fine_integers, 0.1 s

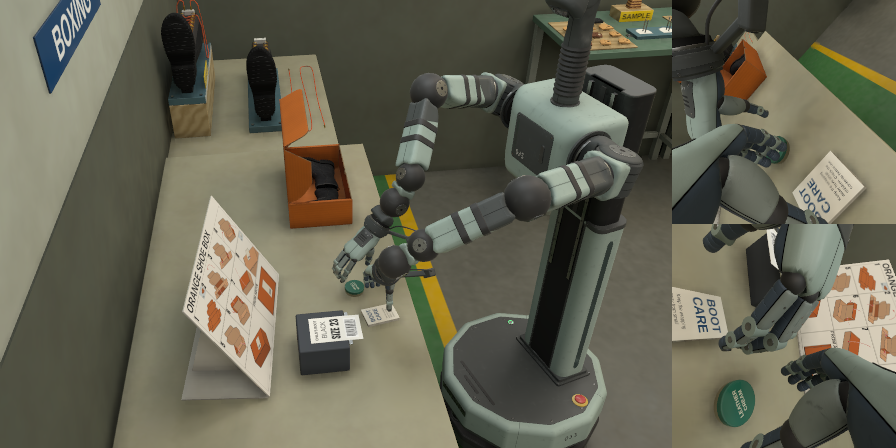R 602 -5 849, 9 -24 -97, 94 33 0, 75, tips 12 -4 104, 18 84 106, 4 83 105, -10 83 102. L 579 105 849, 0 1 -100, 8 100 1, 75, tips 13 4 104, 18 -83 105, 3 -83 105, -10 -83 102. Base. Camera 1100 1142 1890, -30 -76 -58, -93 37 -1
60244,-482,84895,16895,23834,-2176,7523,1237,-449,10438,1775,8366,10569,354,8302,10546,-1029,8339,10203,57921,10480,84855,-1296,-31379,-101,7494,1284,445,10435,1785,-8337,10486,330,-8281,10514,-1008,-8327,10194,0,0,0

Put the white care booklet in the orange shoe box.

60113,-184,82330,16893,23834,-2182,7493,1234,-436,10523,1778,8349,10573,358,8345,10532,-1032,8321,10206,57942,10492,82080,-1160,-31376,-89,7498,1278,452,10432,1813,-8332,10479,337,-8313,10469,-1012,-8308,10197,8,11,1
